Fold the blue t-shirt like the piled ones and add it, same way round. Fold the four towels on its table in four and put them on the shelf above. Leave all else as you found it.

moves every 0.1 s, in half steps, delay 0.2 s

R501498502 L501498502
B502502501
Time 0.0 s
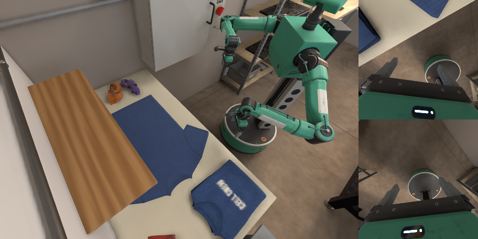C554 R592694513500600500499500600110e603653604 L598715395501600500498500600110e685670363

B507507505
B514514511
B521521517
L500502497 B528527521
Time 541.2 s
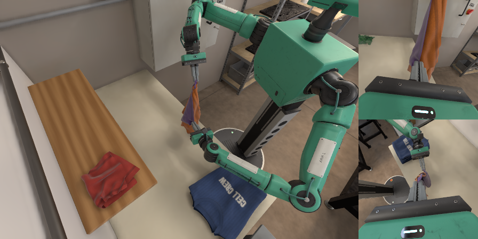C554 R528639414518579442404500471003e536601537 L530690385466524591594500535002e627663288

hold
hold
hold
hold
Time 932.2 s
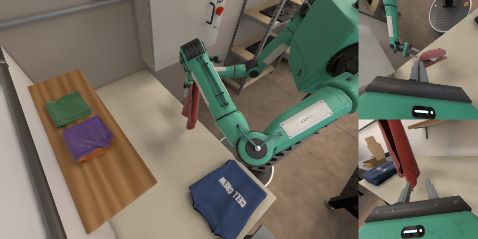C554 R523700441470521407405500530040e631666482 L528629407523588542484546413002e561608308

L502496499497530502500
L500496497498528501500
L502498499498518501500
hold
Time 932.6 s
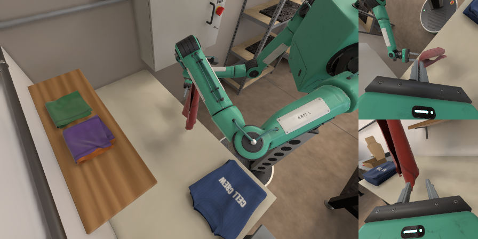C554 R523700441470521407405500530040e631666482 L528629406531589534462544419002e558606313

hold
hold
hold
hold
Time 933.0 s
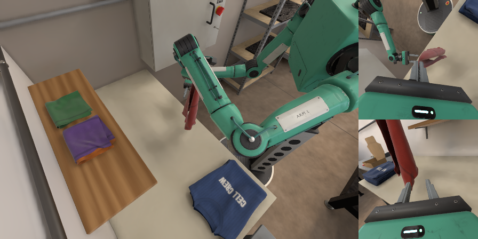C554 R523700441470521407405500530040e631666482 L528629406532589532460544419002e558606313

hold
L504498502
hold
hold
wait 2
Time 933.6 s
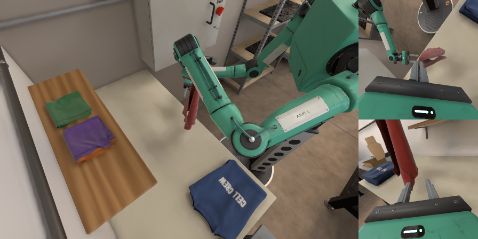C554 R523700441470521407405500530040e631666482 L528629406532589532460544419002e558606313

hold
hold
hold
hold
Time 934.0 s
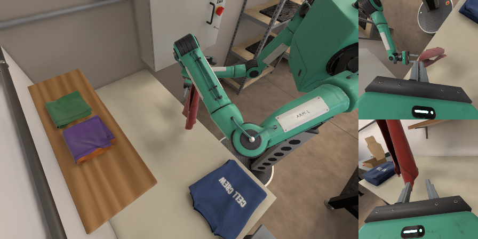C554 R523700441470521407405500530040e631666482 L528629407532589532460544419002e558606313

hold
hold
hold
hold
hold
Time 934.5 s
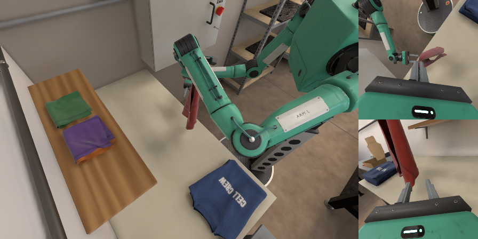C554 R523700441470521407405500530040e631666482 L528629407532589532460544419002e558606313

hold
hold
hold
hold
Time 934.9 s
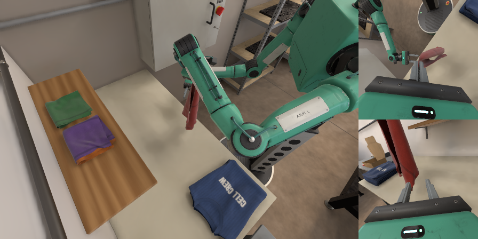C554 R523700441470521407405500530040e631666482 L528629407532589532460544419002e558606313

hold
hold
hold
hold
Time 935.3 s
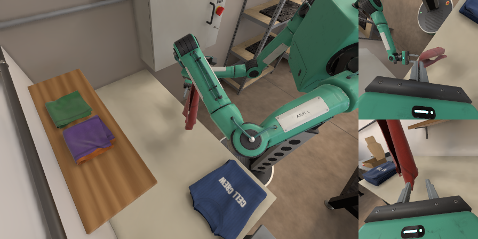C554 R523700441470521407405500530040e631666482 L528629407532589532460544419002e558606313

hold
hold
hold
hold
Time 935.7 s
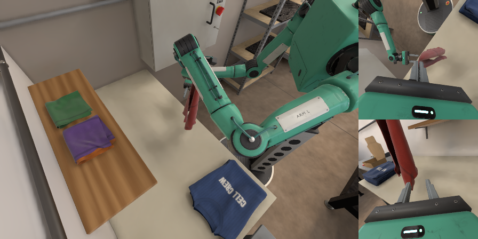C554 R523700441470521407405500530040e631666482 L528629407532589532460544419002e558606313

hold
hold
hold
hold
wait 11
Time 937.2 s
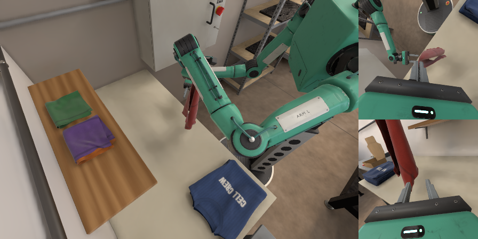C554 R523700441470521407405500530040e631666482 L528629407532589532460544419002e558606313

hold
hold
hold
R520500500497500502500
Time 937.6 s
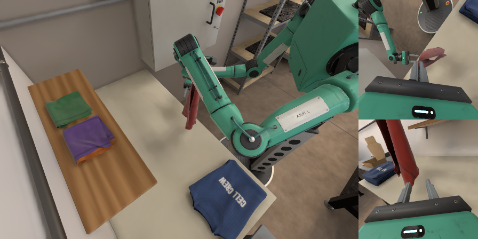C554 R523700441470521407405500530040e631666482 L528629407532589532460544419002e558606313

R538504502492502503500
R548506498491504504500
R546506492491504504497
R539506482492502503500
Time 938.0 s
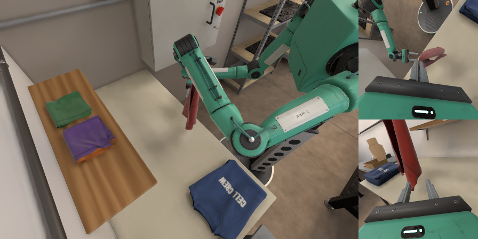C554 R530701441469517407405500532040e637669480 L528629407532589532460544419002e558606313

R535504473492502503500
R531504468492502503500
R533504467492504503496
R531502468492504503500
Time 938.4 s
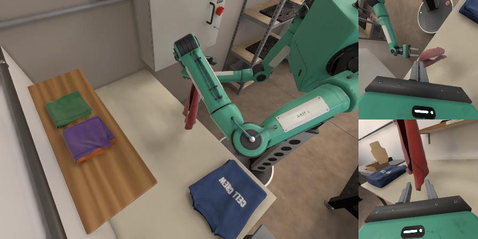C554 R537703436467511406406500533037e645671476 L528629406532589532460544419002e558606313

R529502469494502502500
R519500482
R508500494
hold
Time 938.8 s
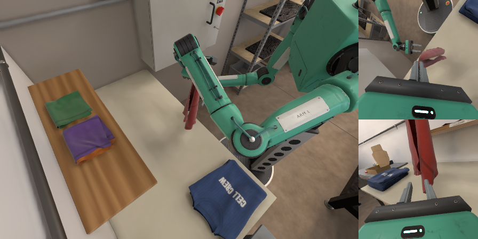C554 R542703430465507407406500535033e651672471 L528629406532589532460544419002e558606313

hold
hold
hold
R504498502
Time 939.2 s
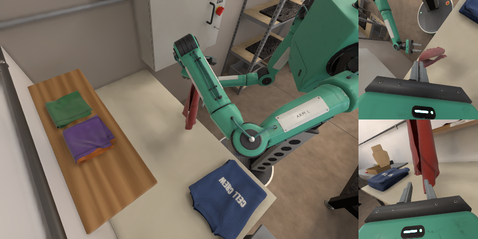C554 R542704430465507407406500535033e651672471 L528629407532589532460544419002e558606313

hold
hold
hold
R502496503 L501498502502488499500
R502494503 L500498500502474499500
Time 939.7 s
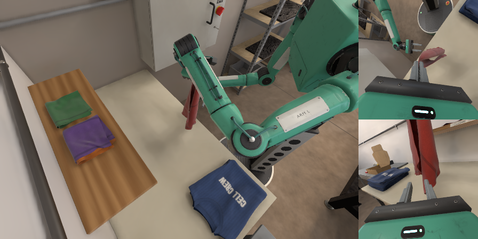C554 R542704430465507407406500535033e651672471 L528629406532589532460544419002e558606313

R503494500 L502498499500468500500
R503494500498500501497 L500498500501466502500
R503494500 L500498500503468500500
R502494503500500500500 L501498502502468499500e510500480
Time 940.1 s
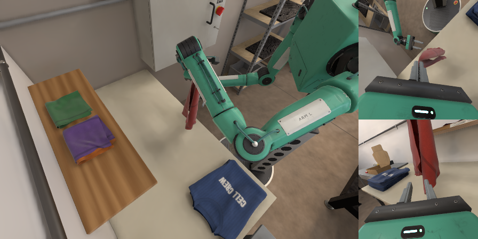C554 R543703430465506407406500535032e651672471 L527629406524589539478544413002e560608309

R501494502 L501500502500468500500
R502494503 L500498500501468502500
R504494502 L500500500503468500500
R504494502 L500498500502468499500
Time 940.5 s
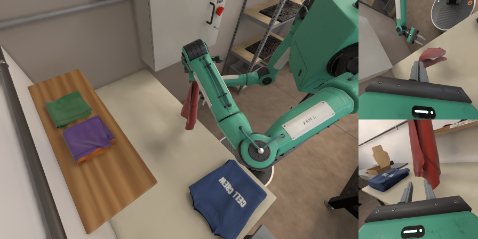C554 R542702430465506407406500535030e651672471 L527629406515588544497545411002e562608306

R503494500 L501498502502468499500
R501494502 L500498503500468500500
R501494502 L500498503501470502500
R502494503 L500498500501470502500
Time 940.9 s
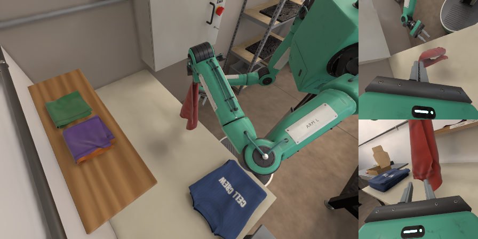C554 R543701430465507407406500535030e652672471 L526629406503588548521546414002e565609302

R502494503 L500498500500468500500
R502494503 L501500502500468500500
R501494502 L501500502501468502500
R501494502 L501498502501468502500
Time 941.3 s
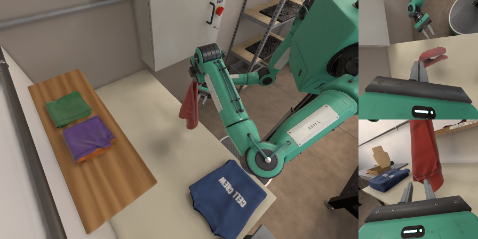C554 R543700431465506407406500535030e652672472 L526629406492588547540546421002e567610300

R503494500 L500498500500468500500
R504494502 L500498500502468499500
R502494503 L501498502501468502500
R502494503 L501498502501468502500
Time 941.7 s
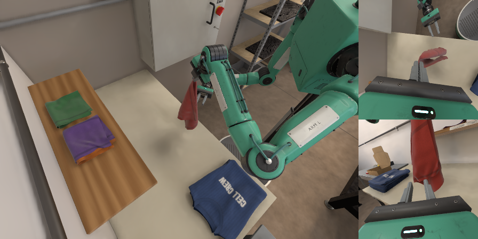C554 R543699431465507407406500535030e652672472 L525630406481587545558547433002e568611299

R502494503 L501500502500468500500
R504494502 L500500500500468500500
R501494502 L501500502500468500500
R501494502 L501498502501470502500
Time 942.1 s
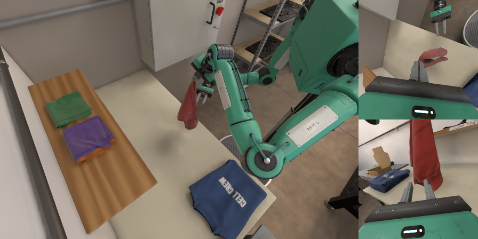C554 R543698431465506407406500535030e653672472 L525630406470587539572547449002e567612301

R501494502 L500498500500468503500
R504494502 L500500500498468501500
R504494502 L501498502500468500500
R501494502 L500498503500468500500
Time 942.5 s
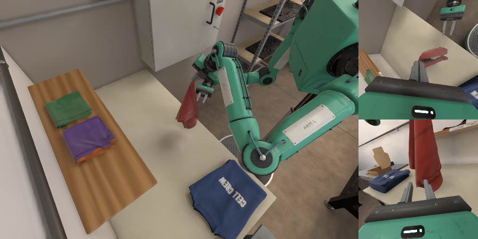C554 R543698431465506407406500535030e653672472 L524630406461587531581548467002e566614304

R501494502 L501500502501468502500
R501494502 L500500500501468502500
R504494502 L500500500500468500500
R504494502 L501498502498468501500
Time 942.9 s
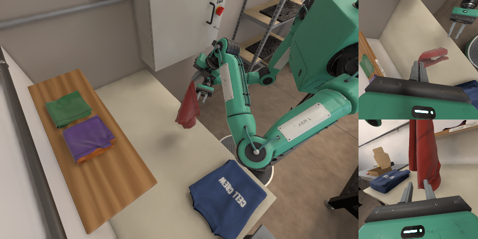C554 R543697431465506407406500535030e653672472 L523630406454586521587549488002e564615309

R501494502 L501498502498468501500
R501492502 L501498502498468501500
L500498500500468500500e487498527
R503494500 L500498500500470500500e484486522
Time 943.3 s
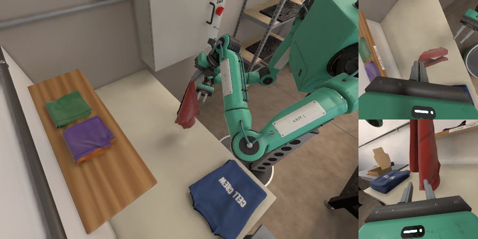C554 R543696432465506407406500535030e653672472 L523630406450586509587549509002e562617316

R503494500 L500498500500470503500e481476518
R504494502 L500498500500468503500e480470520
R504494502 L500498500500468500500e480468520
L501498502500470500500e481472518
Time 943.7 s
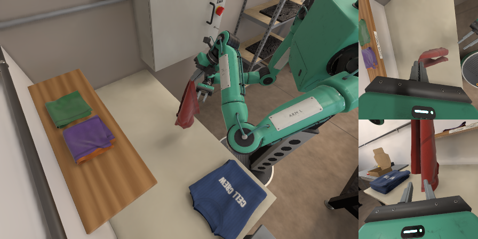C554 R543695432465507407406500535030e654672472 L522630405449586497582550529002e558612320

R501496502 L503498500500482500500
L503498500
hold
hold
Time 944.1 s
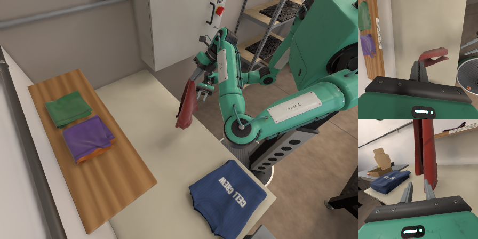C554 R543694432465506407406500535030e654672472 L522630406450586490577550540002e556609322

hold
hold
hold
hold
